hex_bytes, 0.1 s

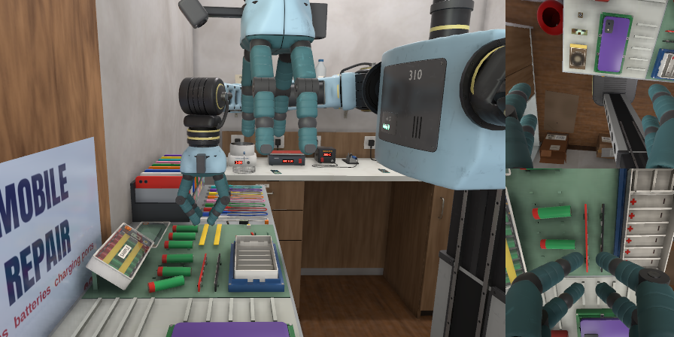R -89 224 659, 0 100 0, 100 0 3, 11, tips 19 -14 131, 19 14 131, -19 14 131, -19 -14 131. L 21 36 371, 0 100 0, -12 0 99, 112, tips 19 66 131, 19 -66 131, -19 -66 131, -19 66 131. Base. Camera 351, 0 20 98, 100 -1 0

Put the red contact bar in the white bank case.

7FF7FB823800800800E668008008008008008008008008008008008008057FF802800800800000800800800800800800800800800800800800800800800
